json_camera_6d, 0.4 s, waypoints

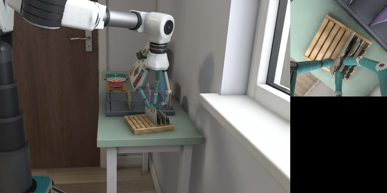R 31 31 1053, -6 91 42, 94 -9 33, 23, tips 0 -18 199, 15 9 199, -16 9 199. Camera 1234, 3 -95 -30
{"arm": {"position": [0.031, 0.031, 1.053], "rotation": [-0.334, -0.412, 0.848, 0.941, -0.089, 0.327], "gripper": 0.023, "thumb": [0.000, -0.018, 0.199], "index": [0.015, 0.009, 0.199], "middle": [-0.016, 0.009, 0.199]}}

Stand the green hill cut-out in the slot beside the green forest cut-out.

{"arm": {"position": [0.024, -0.038, 1.046], "rotation": [-0.739, -0.320, 0.593, 0.671, -0.267, 0.692], "gripper": 0.024, "thumb": [0.000, -0.018, 0.199], "index": [0.016, 0.009, 0.199], "middle": [-0.017, 0.010, 0.199]}}
